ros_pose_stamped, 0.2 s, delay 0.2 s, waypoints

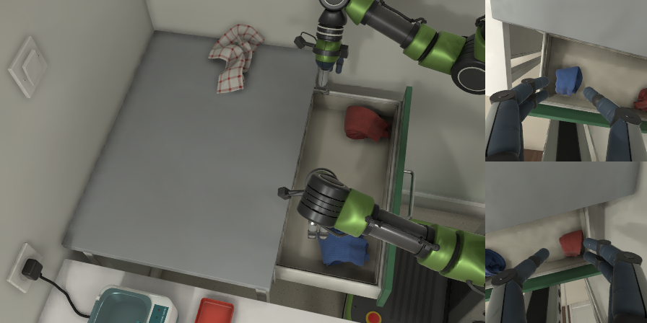R 411 -247 226, -9 -8 -99, -9 -99 9, 52, tips 0 -35 145, 12 34 147, -12 34 147. L 358 130 221, 0 -1 -100, 18 -98 1, 52, tips 0 35 145, 12 -34 146, -12 -34 147. Base. Camera 304 627 1277, 20 -48 -85, -96 -28 -7
right_pose: {position: {x: 0.4111, y: -0.2475, z: 0.2258}, orientation: {x: 0.997, y: -0.046, z: -0.042, w: 0.041}}
right_gripper: {position: 0.0519}
right_thumb: {thumb_x: 0.0000, thumb_y: -0.0347, thumb_z: 0.1453}
right_index: {index_x: 0.0115, index_y: 0.0344, index_z: 0.1466}
right_middle: {middle_x: -0.0115, middle_y: 0.0342, middle_z: 0.1468}
left_pose: {position: {x: 0.3580, y: 0.1304, z: 0.2207}, orientation: {x: 0.996, y: 0.088, z: 0.001, w: 0.004}}
left_gripper: {position: 0.0521}
left_thumb: {thumb_x: 0.0000, thumb_y: 0.0351, thumb_z: 0.1452}
left_index: {index_x: 0.0115, index_y: -0.0340, index_z: 0.1463}
left_middle: {middle_x: -0.0115, middle_y: -0.0341, middle_z: 0.1466}
base: {forward: 0.0000, left: 0.0000, turn_left: 0.000}

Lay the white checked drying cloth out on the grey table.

right_pose: {position: {x: 0.5248, y: -0.2405, z: 0.2314}, orientation: {x: 0.991, y: -0.132, z: -0.020, w: 0.020}}
right_gripper: {position: 0.0377}
right_thumb: {thumb_x: 0.0000, thumb_y: -0.0263, thumb_z: 0.1442}
right_index: {index_x: 0.0115, index_y: 0.0276, index_z: 0.1463}
right_middle: {middle_x: -0.0115, middle_y: 0.0267, middle_z: 0.1457}
left_pose: {position: {x: 0.4204, y: 0.1647, z: 0.2307}, orientation: {x: 0.984, y: 0.180, z: 0.000, w: 0.003}}
left_gripper: {position: 0.0407}
left_thumb: {thumb_x: 0.0000, thumb_y: 0.0290, thumb_z: 0.1449}
left_index: {index_x: 0.0115, index_y: -0.0290, index_z: 0.1462}
left_middle: {middle_x: -0.0115, middle_y: -0.0287, middle_z: 0.1465}
base: {forward: -0.0001, left: 0.0001, turn_left: 0.000}
